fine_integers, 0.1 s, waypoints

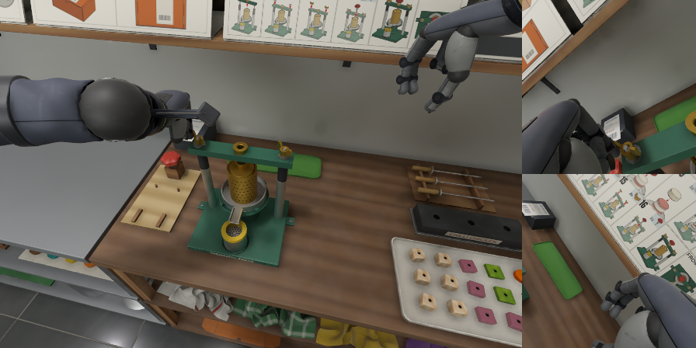R 500 -190 382, 0 0 -100, 94 34 0, 37, tips 15 21 125, 24 73 125, 6 72 125, -10 40 66, -21 39 60. L 523 206 254, 30 2 -95, -95 -8 -30, 0, tips 21 -44 80, 18 -45 124, 6 -44 74, -10 -40 66, -23 -39 59. Base. Camera 129 10 573, 68 8 -73, 11 -99 0
49971,-18973,38196,-18108,-25672,-71,3678,1458,2081,12452,2364,7298,12527,617,7220,12549,-963,3990,6584,-2138,3907,5975,52276,20594,25376,-21353,19693,-3002,0,2052,-4391,8033,1761,-4534,12362,597,-4389,7414,-988,-4035,6597,-2261,-3867,5939,0,0,0

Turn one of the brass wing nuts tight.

50060,-19027,38127,-18101,-25662,-69,3748,1472,2085,12459,2361,7304,12525,615,7313,12553,-966,3981,6582,-2120,3909,5984,53471,19124,25362,-21312,19693,-3038,0,2052,-4441,8044,1658,-4950,12468,599,-4390,7406,-988,-3963,6612,-2256,-3868,6021,5,0,-7
